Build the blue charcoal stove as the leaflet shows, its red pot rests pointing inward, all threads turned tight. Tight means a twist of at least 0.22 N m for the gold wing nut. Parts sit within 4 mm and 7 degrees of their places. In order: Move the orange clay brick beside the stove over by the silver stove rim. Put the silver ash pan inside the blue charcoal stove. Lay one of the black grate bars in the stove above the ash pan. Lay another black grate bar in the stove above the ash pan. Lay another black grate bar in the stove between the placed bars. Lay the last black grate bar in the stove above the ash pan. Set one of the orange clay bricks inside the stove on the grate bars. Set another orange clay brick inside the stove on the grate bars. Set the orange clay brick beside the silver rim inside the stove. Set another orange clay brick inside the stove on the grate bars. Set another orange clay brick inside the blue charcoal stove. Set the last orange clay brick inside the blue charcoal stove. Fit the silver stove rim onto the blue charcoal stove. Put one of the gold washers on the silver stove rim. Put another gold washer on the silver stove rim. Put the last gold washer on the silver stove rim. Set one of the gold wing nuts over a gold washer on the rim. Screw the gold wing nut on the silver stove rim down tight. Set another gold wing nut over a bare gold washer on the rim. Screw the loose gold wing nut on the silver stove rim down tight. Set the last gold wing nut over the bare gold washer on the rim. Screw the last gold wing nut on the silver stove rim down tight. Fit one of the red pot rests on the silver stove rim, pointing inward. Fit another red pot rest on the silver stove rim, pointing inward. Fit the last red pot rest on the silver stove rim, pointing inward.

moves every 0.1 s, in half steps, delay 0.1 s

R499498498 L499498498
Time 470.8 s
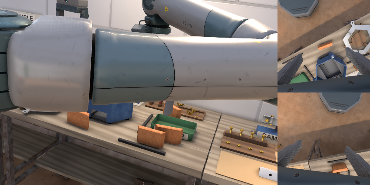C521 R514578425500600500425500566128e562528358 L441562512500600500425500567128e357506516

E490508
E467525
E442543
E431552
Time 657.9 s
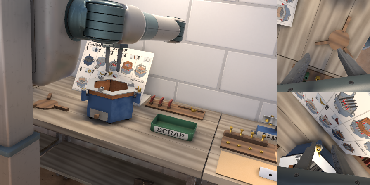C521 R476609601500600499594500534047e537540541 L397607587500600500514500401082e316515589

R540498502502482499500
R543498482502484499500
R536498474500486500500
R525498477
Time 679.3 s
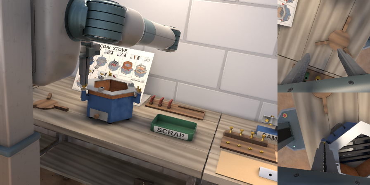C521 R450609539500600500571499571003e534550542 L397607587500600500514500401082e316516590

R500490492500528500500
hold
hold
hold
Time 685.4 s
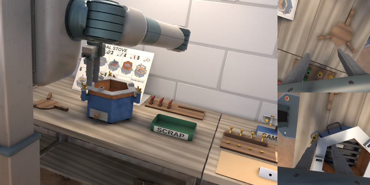C521 R458609544500600501531499595045e542548536 L390607590500600500514500401082e308517585

R445498490500482500500
R441498505500482500500
R445498519501484502500
R456498530501484502500e463494523
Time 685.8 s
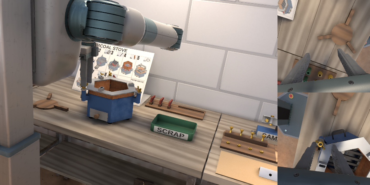C521 R450609542501600500521500598046e533548543 L390607590500600500514500401082e308517585

R477498537501484502500e480490512
R496498538501484502500e499488502
R517498533500482500500
R534498526500482500500
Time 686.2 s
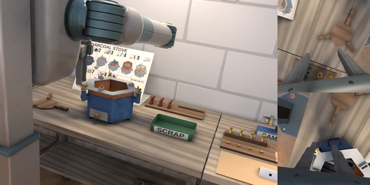C521 R446609546500600500513500599046e530547545 L389607590500600500514500401082e308517585

R539498514502486499500
hold
R519498503502496499500
hold
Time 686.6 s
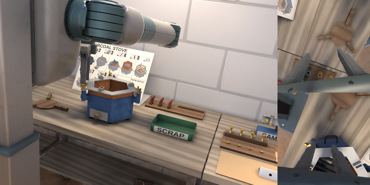C521 R450609549500600499505501600047e534546542 L389607590500600500514500401082e308517585

R511498503
hold
hold
R522498496502494499500
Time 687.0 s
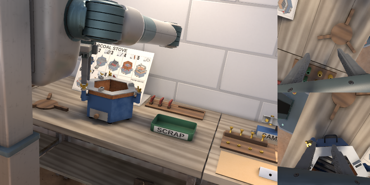C521 R451609550500600499505501600046e535546542 L389607590500600500514500401082e308517585

R530498490502488499500
R536498480502484499500
R529500469500482500500
R514500461500482500500
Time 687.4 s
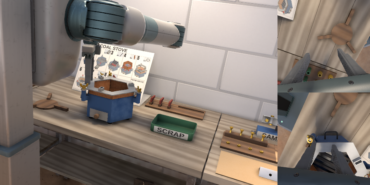C521 R455609549500600500500500600046e539545540 L390607590500600500514500401082e308517585

R497500457499482498500
R476500457499482498500
R459500463498482499500
R446498475498482501500
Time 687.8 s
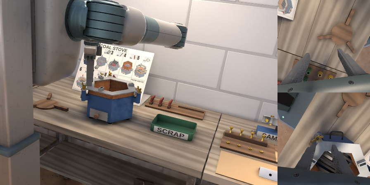C521 R455609544500600501491499600046e539546539 L390607590500600500514500401082e308517585

R441498489498484501500
R443498505500484500500
R453500519500484500500
R473500530501482502500
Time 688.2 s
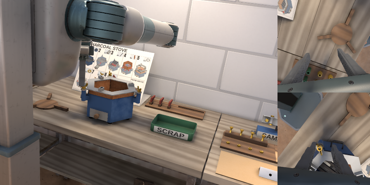C521 R447609541501600500481500598046e531546544 L390607590500600500514500401082e308517585

R491498538501482502500
R512498538501482502500
R529498538502484501500
R542498526502484499500
